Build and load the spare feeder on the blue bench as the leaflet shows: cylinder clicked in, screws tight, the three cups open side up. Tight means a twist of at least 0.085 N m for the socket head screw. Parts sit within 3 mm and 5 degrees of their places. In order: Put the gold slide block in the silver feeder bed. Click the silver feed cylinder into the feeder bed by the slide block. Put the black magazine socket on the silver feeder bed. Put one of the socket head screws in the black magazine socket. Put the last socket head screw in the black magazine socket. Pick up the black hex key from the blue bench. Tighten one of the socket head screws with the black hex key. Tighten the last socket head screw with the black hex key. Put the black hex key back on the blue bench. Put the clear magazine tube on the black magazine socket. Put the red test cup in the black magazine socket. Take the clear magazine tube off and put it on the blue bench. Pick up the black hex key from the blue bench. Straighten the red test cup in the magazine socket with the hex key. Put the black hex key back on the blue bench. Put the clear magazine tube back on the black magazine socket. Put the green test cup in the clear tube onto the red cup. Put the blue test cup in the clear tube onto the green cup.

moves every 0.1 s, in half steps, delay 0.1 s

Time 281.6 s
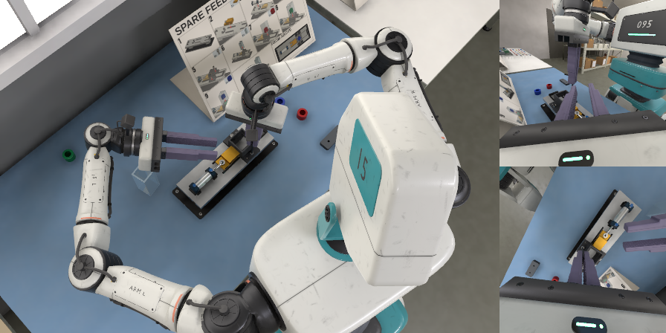C568 R512769371500600500412500548004e582711398 L490761362598518501505475403029e432746287

R500500500500606500500
R500500500500606500500
R500500500499606502500
R500500500500608500500
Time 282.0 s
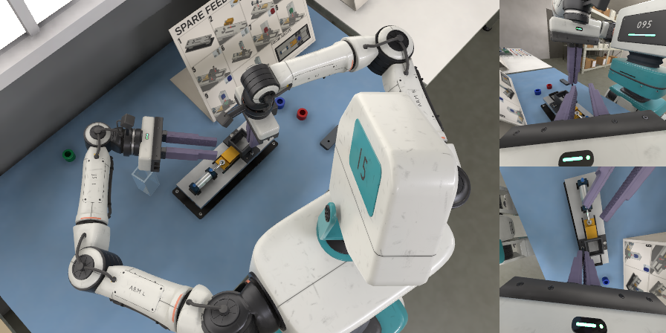C568 R512769371500600500475500597004e582709398 L490760362598518501505475403029e432746287

R500500500500608500500
R500500500500606500500
R500500500500606500500
R500500500500606500500
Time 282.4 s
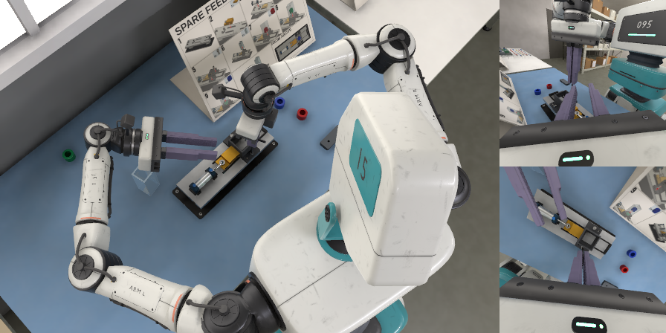C568 R512769371500600500554500584004e582707398 L490761362598518501505475403029e432746287

R500500500500606500500e503484499
R500500500500606500500
R500500500500606500500
R500500500500606500500
